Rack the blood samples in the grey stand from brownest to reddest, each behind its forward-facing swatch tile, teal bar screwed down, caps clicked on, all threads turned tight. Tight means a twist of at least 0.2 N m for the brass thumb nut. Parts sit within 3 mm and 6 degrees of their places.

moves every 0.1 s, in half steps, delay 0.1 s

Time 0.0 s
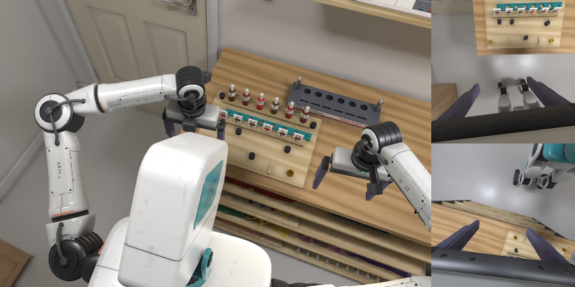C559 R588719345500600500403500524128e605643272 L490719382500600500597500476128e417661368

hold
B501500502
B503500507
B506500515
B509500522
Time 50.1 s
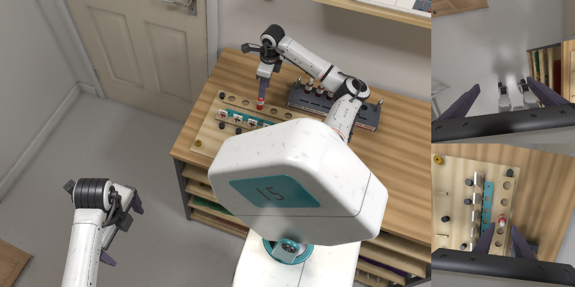C559 R549763466501600500537500593043e606710420 L448719315500600500538500593128e451662241

hold
hold
R500534500
R500568500
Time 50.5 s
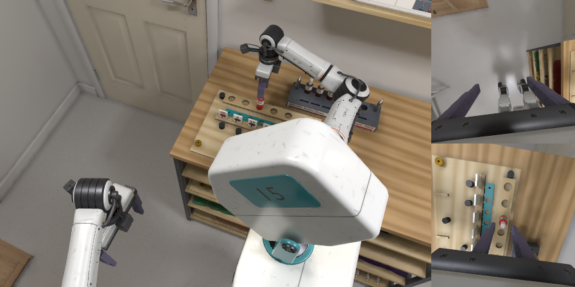C559 R549766466500600500537500593043e607710419 L448719315500600500538500593128e451662241

R500574500
R500560500e502498499
R500534500
hold
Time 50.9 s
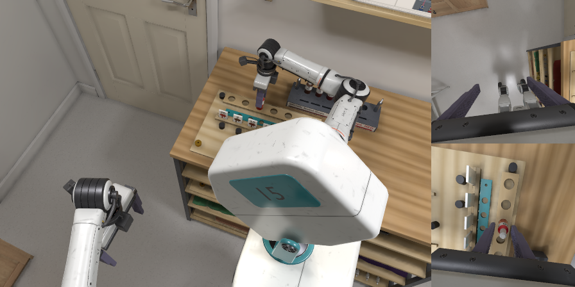C559 R549779466500600500537500593043e607710419 L448719315500600500538500593128e451662241

hold
R500498500500500500460
R500500500500500500460
R500500500500500500460
hold
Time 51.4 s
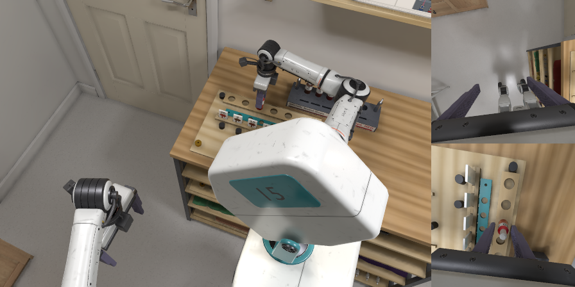C559 R549779466500600500537500593039e607710419 L448719315500600500538500593128e451662241

R500500500500500500471
hold
R500494500
R500468500
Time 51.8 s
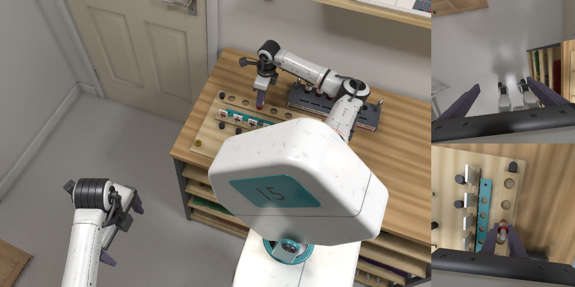C559 R549779466500600500537500593025e607710419 L448719315500600500538500593128e451662241

R506442500
R537444496
R571462490
R593484487
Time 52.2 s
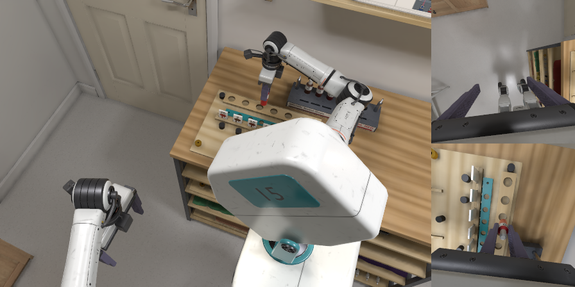C559 R557768465499600500537500593025e612714415 L448719315500600500538500593128e451662241

R601498486
R604504487
R605504487
R605504487
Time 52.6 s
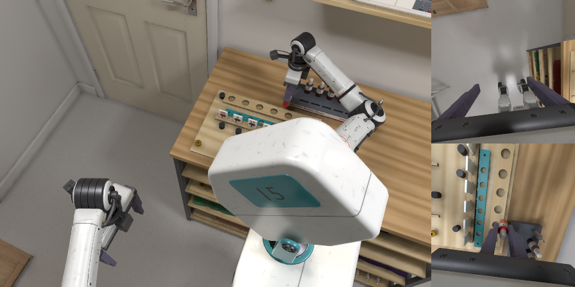C559 R577768462499600500537500593025e619720406 L448719315500600500538500593128e451662241

R604504487
R604504487
R604504487
R604504487
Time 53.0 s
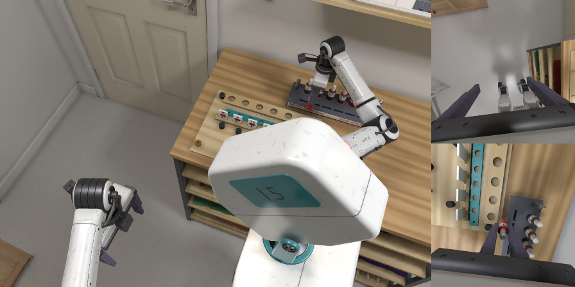C559 R603769459499600500537500593025e629723392 L448719315500600500538500593128e451662241

R604504487
R604504487
R604504487
R604502487e512498475
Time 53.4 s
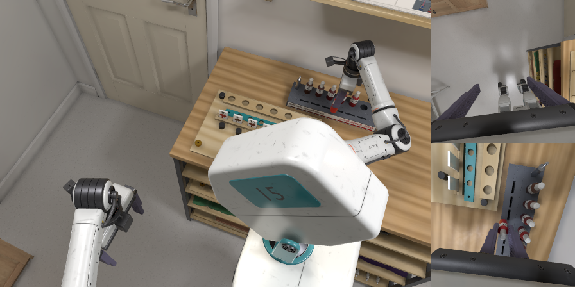C559 R626770456499600500537500593025e634721383 L448719315500600500538500593128e451662241

R604502489e504506486
R600504501e501496502
R591504519e492490526
R564506537e484486544
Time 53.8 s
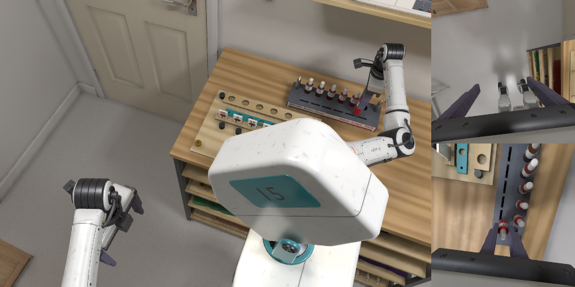C559 R646770455499600500537501593025e635721382 L448719315500600500538500593128e451662241

R533510546e478488552
R514506533e484494533
hold
hold
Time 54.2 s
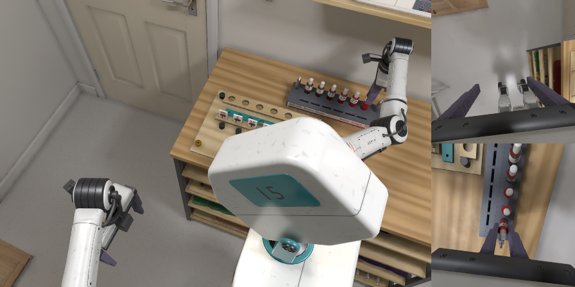C559 R653772462500600500537500593025e631718392 L448719315500600500538500593128e451662241

hold
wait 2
R499500503
hold
hold
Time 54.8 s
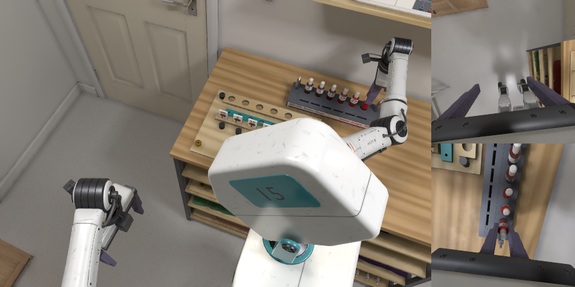C559 R653772462500600500537500593025e631718392 L448719315500600500538500593128e451662241

hold
R498502501
R498504501
R500506500
R500506500
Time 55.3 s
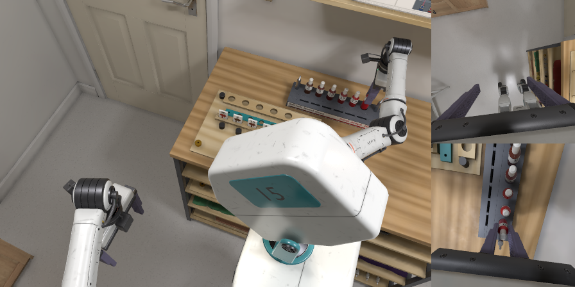C559 R652772463500600500537500593025e631718392 L448719315500600500538500593128e451662241

R500506500
R500506500
hold
hold
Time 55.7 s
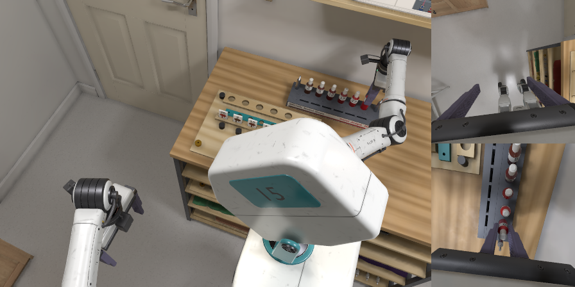C559 R652774463500600500537500593025e631719392 L448719315500600500538500593128e451662241

hold
hold
hold
R499500498
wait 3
R500512500
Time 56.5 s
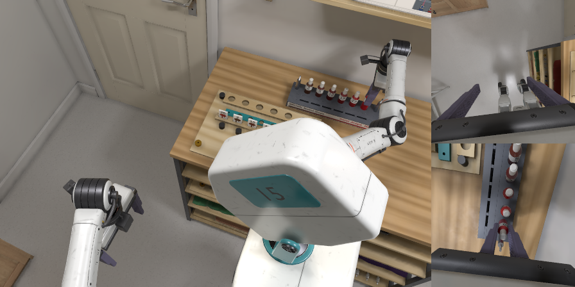C559 R652774462500600500537500593025e631719391 L448719315500600500538500593128e451662241

R500522500
R502520499
R502512499500500500518
R500506500
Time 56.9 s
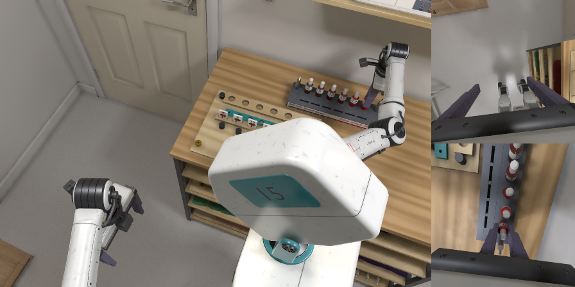C559 R652778462500600500537500593025e630720391 L448719315500600500538500593128e451662241

hold
hold
hold
hold
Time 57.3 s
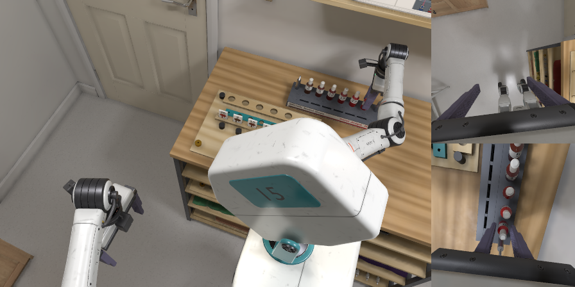C559 R652778462500600500537500593043e630720391 L448719315500600500538500593128e451662241

R500494500
R500468500
R497440499
R483426495e506482500
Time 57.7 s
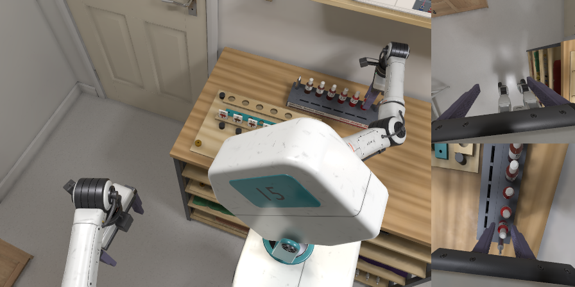C559 R652773462500600500537500593043e631718391 L448719315500600500538500593128e451662241

R463428490501500502478e503496497
R435460484
R413496475
R402514473498500501500
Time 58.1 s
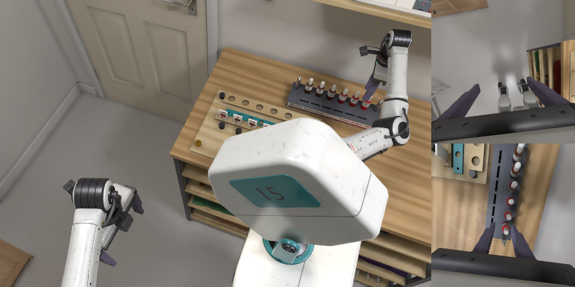C559 R642762460500600501537499593023e632721388 L448719315500600500538500593128e451662241

R400516474
R398514474
R397514472e494520494
R397514472e496514495
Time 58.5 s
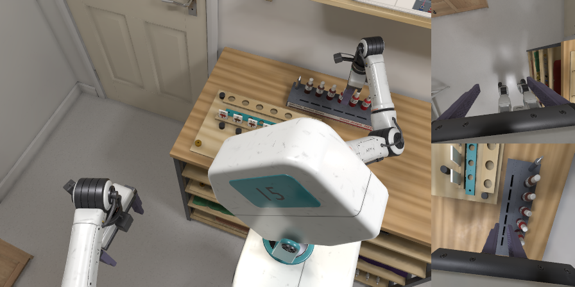C559 R620764454501600501537499593021e630727385 L448719315500600500538500593128e451662241

R399514472e491514503
R398514474e486514509
R398514474e492500513
R398514474e496490518
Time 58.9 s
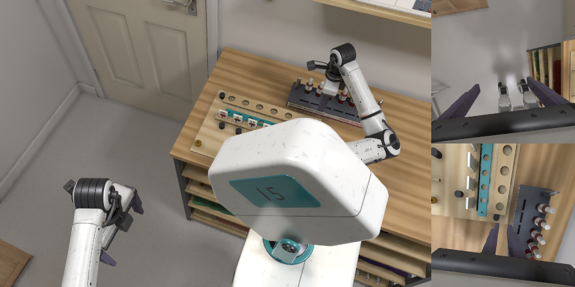C559 R598767449501600501537499593021e629729387 L448719315500600500538500593128e451661241

R397514472
R397514472
R398514474
R398512474e475488545
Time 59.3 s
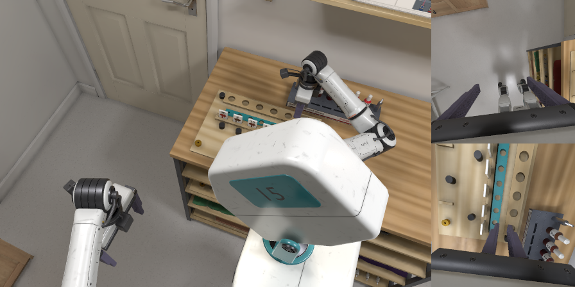C559 R579770443501600500537499593021e626729392 L448719315500600500538500593128e451662241

R402512475e479470550
R418516478e479474543
R439518483
R467510490
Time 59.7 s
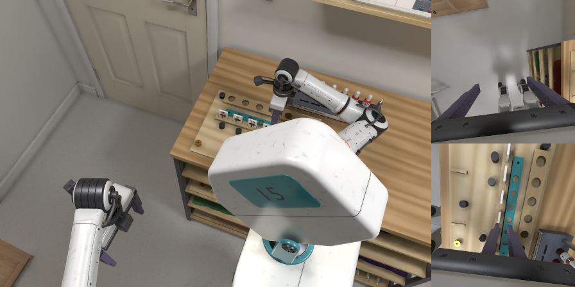C559 R558773438501600500537499593021e621724402 L448719315500600500538500593128e451662241

R489502498
R498500501
hold
R500504500
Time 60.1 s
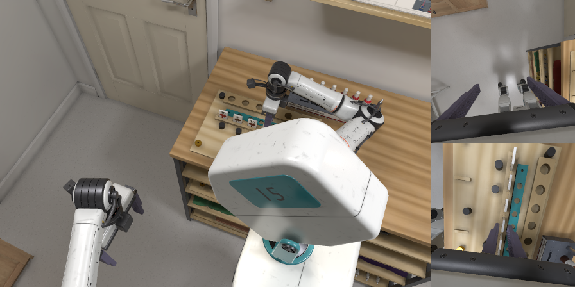C559 R554774437500600500537500593021e619724404 L448719315500600500538500593128e451662241

R500518500
R500534500
R500538500
R501532502
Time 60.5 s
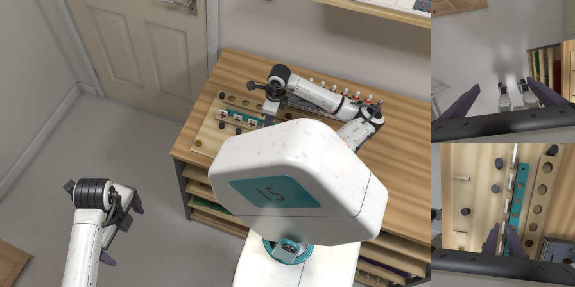C559 R554778437500600500537500593021e620724403 L448719315500600500538500593128e451662241

R500518500
hold
hold
R500498500500500500478
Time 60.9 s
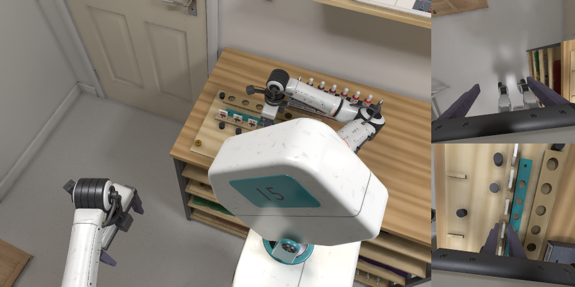C559 R554782437500600500537500593021e620725403 L448719315500600500538500593128e451662241

hold
hold
hold
hold
hold
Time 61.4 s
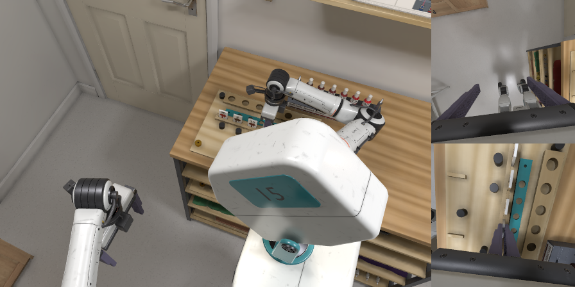C559 R554782437500600500537500593004e620725403 L448719315500600500538500593128e451662241

R500496500
R500470500
R505444502
R535444505
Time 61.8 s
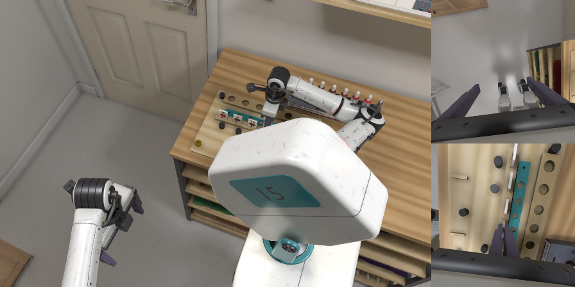C559 R554776438499600500537500593004e620724403 L448719315500600500538500593128e451662241

R567460509499500498500
R589482511
R598498514
R602504513
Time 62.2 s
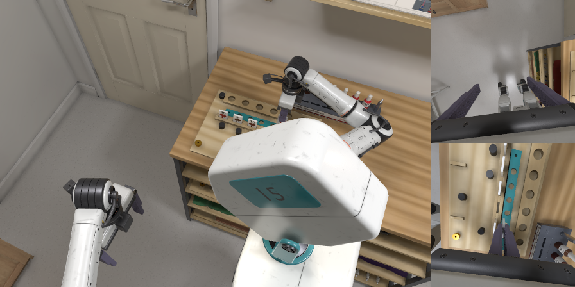C559 R572770440499600500537500593004e626727393 L448719315500600500538500593128e451662241

R602504513
R603504515
R601504516
R600504514
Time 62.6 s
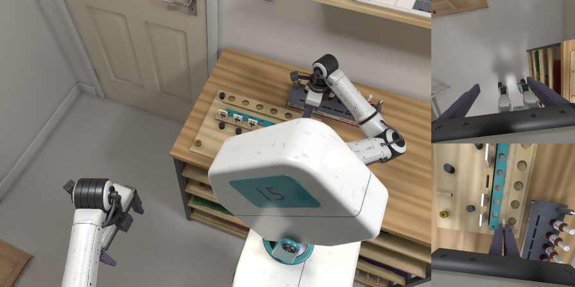C559 R595771443500600500536501593004e633726382 L448719315500600500538500593128e451662241

R600504514
R600504514
R600502514
R601502516e509488484
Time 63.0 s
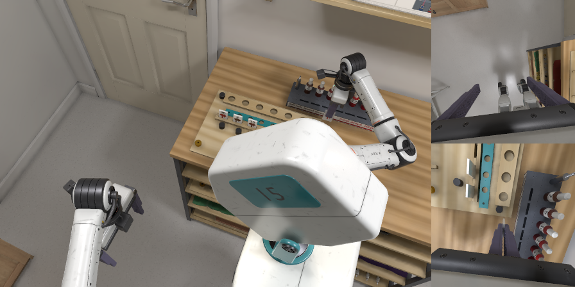C559 R617772446499600500536501593004e636723375 L448719315500600500538500593128e451662241

R603504515e500504494
R600504514e498504501
R596504513e501494504
R580508512e496500512
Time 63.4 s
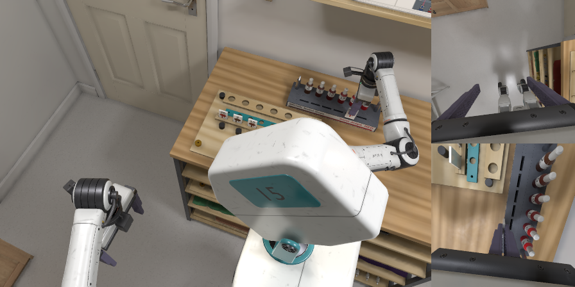C559 R637773448499600500536501593004e636723375 L448719315500600500538500593128e451662241

R561510511e492508513
R532508506
hold
R500500500
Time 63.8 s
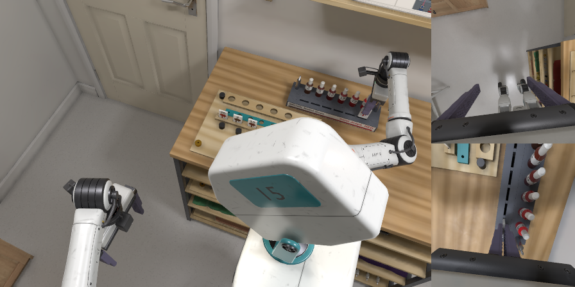C559 R648774450500600500536500593004e636723377 L448719315500600500538500593128e451662241

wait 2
R498502501
R498506501
R498508501
R500508500
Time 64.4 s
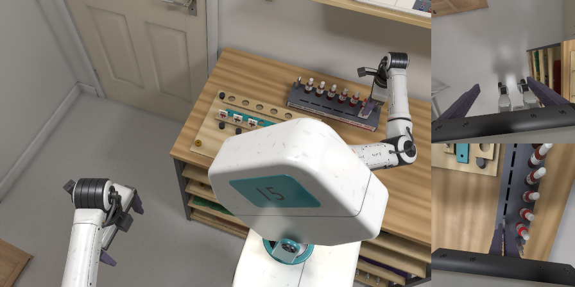C559 R647775450500600500536500593004e635724377 L448719315500600500538500593128e451662241

R500506500
R500506500
hold
hold
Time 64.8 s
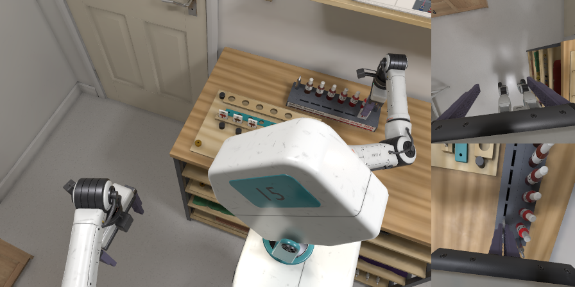C559 R647777450500600500537500593004e635724377 L448719315500600500538500593128e451662241

hold
R500512500
R500524500
R500522500
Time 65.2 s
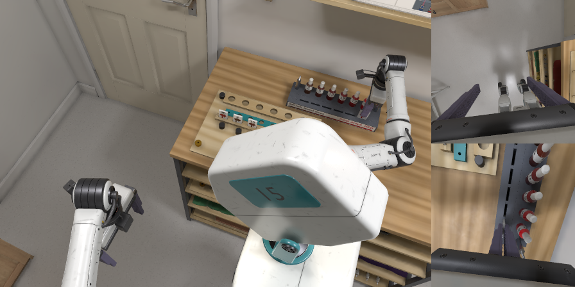C559 R647779450500600500537500593004e635725377 L448719315500600500538500593128e451662241

R500512500500500500517
hold
hold
hold
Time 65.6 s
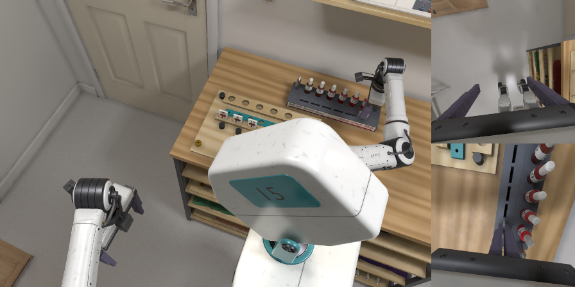C559 R647781450500600500537500593006e635725377 L448719315500600500538500593128e451662241

hold
hold
R500496500
R500472500
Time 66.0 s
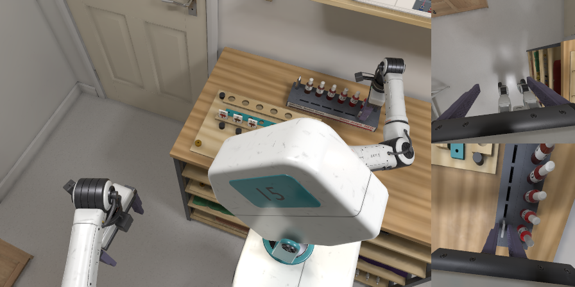C559 R647781450500600500537500593021e635725377 L448719315500600500538500593128e451662241

R493448498
R464452487e504498492
R433472477e498518482
R415490470e495526479
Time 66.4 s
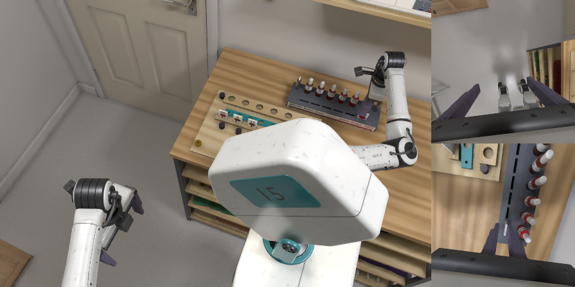C559 R642772448500600500536499593021e636723376 L448719315500600500538500593128e451662241

R410500466e491530480
R407504465e488532483
R407506465e488530489
R407504465e489524493
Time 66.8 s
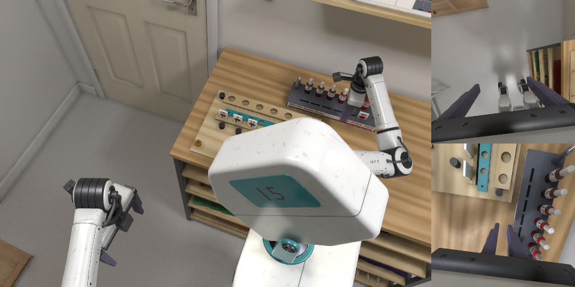C559 R622771441501600501537499593021e634730371 L448719315500600500538500593128e451661241

R406504467e499504496
R406504467e499500503
R407504465e494506508
R406504467e500494517
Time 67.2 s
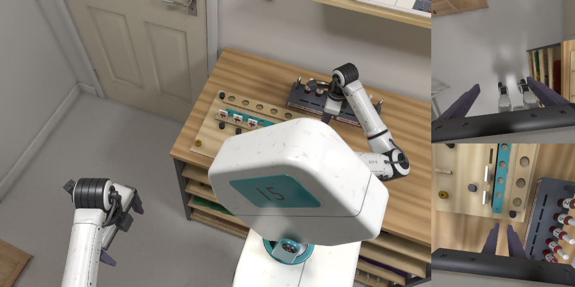C559 R599772433501600500537499593021e633733371 L448719315500600500538500593128e451662241

R408504468e499492522
R426508471
R444510479
R469508490
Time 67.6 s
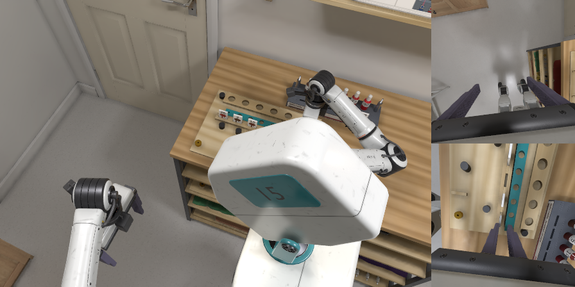C559 R583774427501600500537499593021e631732376 L448719315500600500538500593128e451661241

hold
hold
hold
R500518500
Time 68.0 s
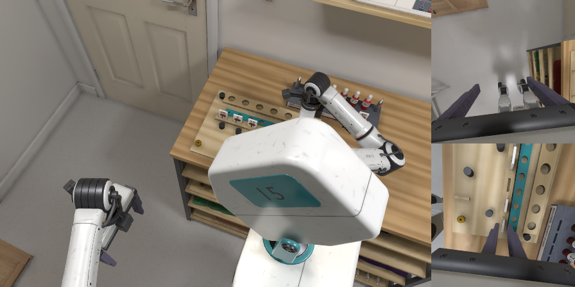C559 R582774426500600500537500593021e631733376 L448719315500600500538500593128e451661241

R500536500
R502536499
R502528499
R500516500
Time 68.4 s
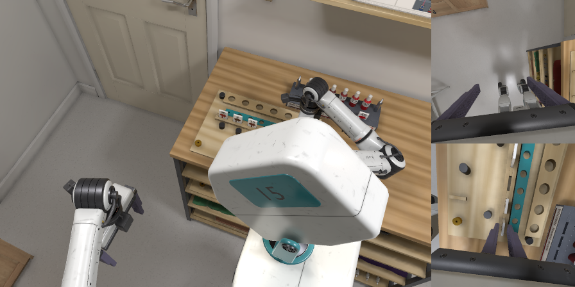C559 R582781426500600500537500593021e631734374 L448719315500600500538500593128e451661241

R500506500
hold
R500500500500500500478
hold
hold
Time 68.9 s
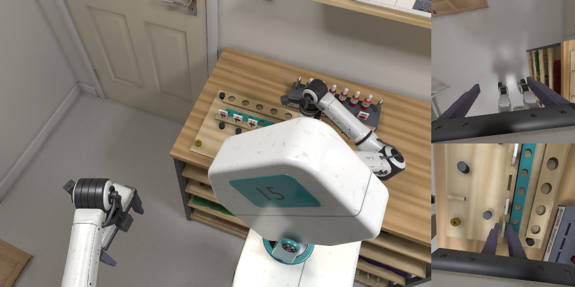C559 R582782426500600500537500593021e631734373 L448719315500600500538500593128e451661241

hold
hold
hold
R500494500
R500466500
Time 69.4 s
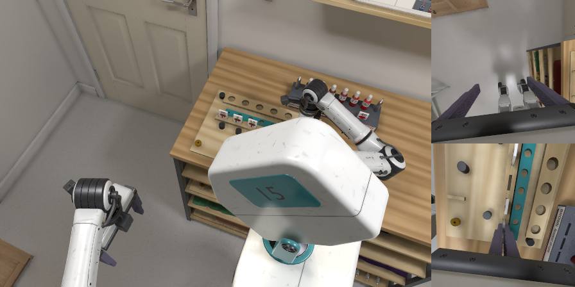C559 R582782426500600500537500593004e631734373 L448719315500600500538500593128e451661241

R506438504
R534444524
R563468548
R581490561
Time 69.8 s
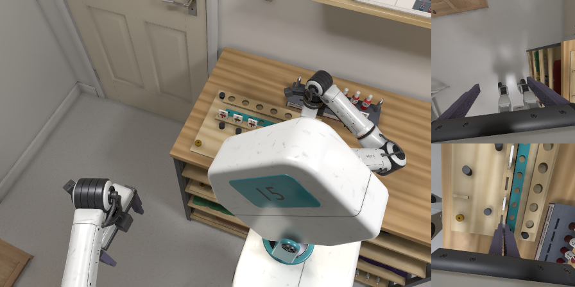C559 R587771430500600500536500593004e632730377 L448719315500600500538500593128e451661241

R588502563
R590506564
R591508566
R591508566e501484521
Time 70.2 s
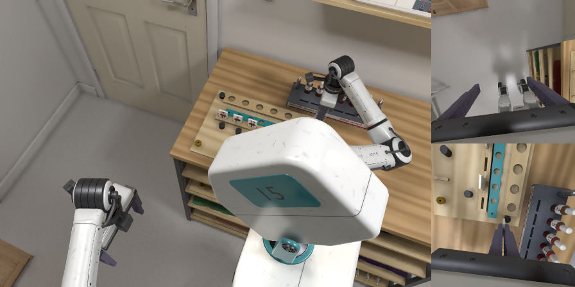C559 R606771444499600499537501593004e634725379 L448719315500600500538500593128e451661241

R588508565
R574510555
R559512541e492496520
R533510522e491506512
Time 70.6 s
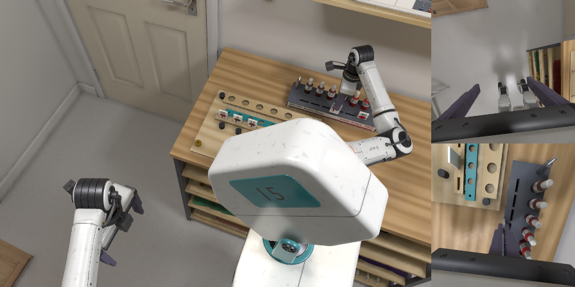C559 R623773456499600499537501593004e633722385 L448719315500600500538500593128e451662241

hold
R503502501
hold
hold
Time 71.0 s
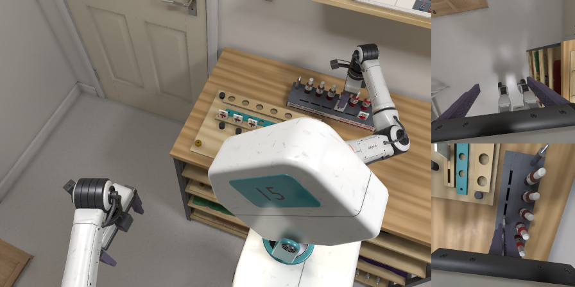C559 R626774458500600500536500593004e633723385 L448719315500600500538500593128e451662241

R500504500
R500506500
R500508500
R500508500
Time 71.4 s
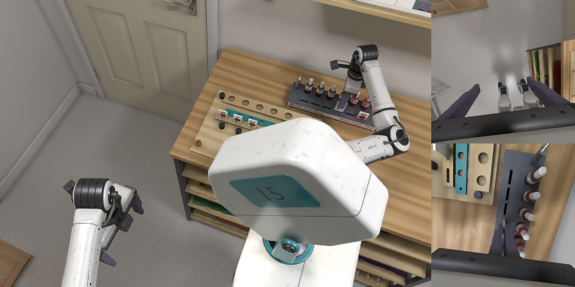C559 R626775458500600500537500593004e633723385 L448719315500600500538500593128e451662241

R500506500
R500506500
hold
hold
